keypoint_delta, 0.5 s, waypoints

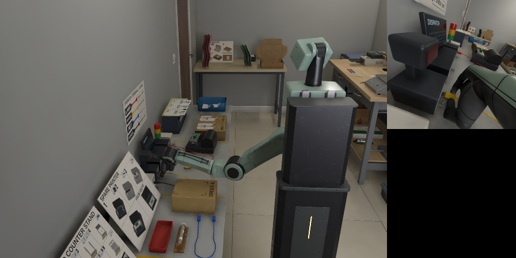R -208 1028 1701, -32 94 11, 21 -4 98, 4, tips 23 39 128, 24 70 131, 8 54 76, -14 51 67. Base. Camera 1059, -1 40 92, 100 3 0

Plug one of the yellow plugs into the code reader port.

R493500500500499505498499496t502521489i505480487m500499500r500500500
